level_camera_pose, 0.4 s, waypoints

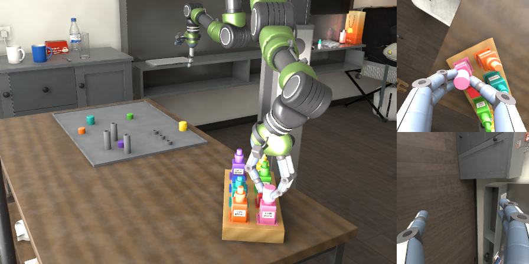R -65 419 2176, -33 77 54, -40 -63 66, 126, tips 0 -75 146, 12 74 147, -12 74 147. L 164 460 848, 3 100 -3, -81 4 58, 18, tips 0 18 145, 12 -17 146, -12 -18 147. Base. Camera 574, 1 36 93, 100 -2 0
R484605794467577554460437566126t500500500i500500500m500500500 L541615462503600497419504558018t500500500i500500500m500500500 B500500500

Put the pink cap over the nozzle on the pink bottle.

L541615462504600497415505553018t500501500 B500500499
